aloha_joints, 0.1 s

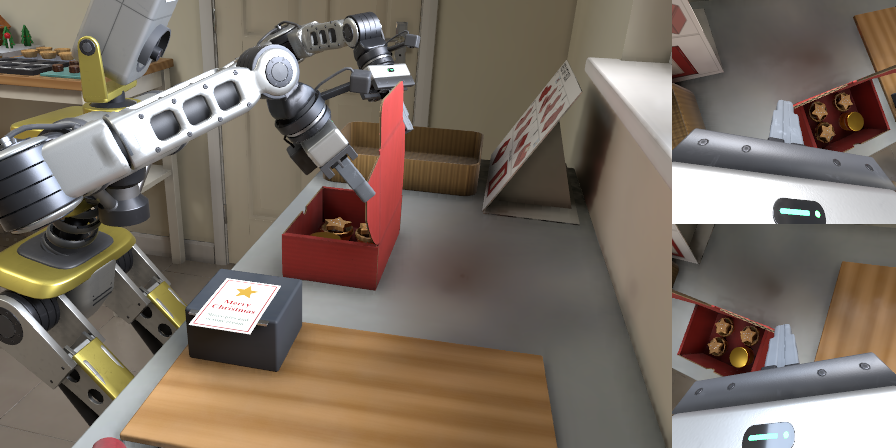R joints 112 46 -86 96 -83 71 -159, 537 -141 192, 50 37 -78, 54 -84 -6, 0. L joints 133 57 -112 100 108 -63 16, 518 223 191, 53 -32 -78, -45 -89 6, 0. Torso joints 222. Base. Camera 731 -891 480, -27 87 -40, 95 31 2
[2.329, 0.996, -1.956, 1.752, 1.886, -1.101, 0.287, 0.00, 1.954, 0.809, -1.495, 1.669, -1.445, 1.238, -2.769, 0.00, 0.222, 0.000, 0.000, 0.000]

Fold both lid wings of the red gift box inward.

[2.345, 0.985, -1.963, 1.732, 2.024, -1.180, 0.285, 0.00, 1.950, 0.799, -1.472, 1.644, -1.317, 1.321, -2.761, 0.00, 0.221, 0.000, 0.000, -0.001]
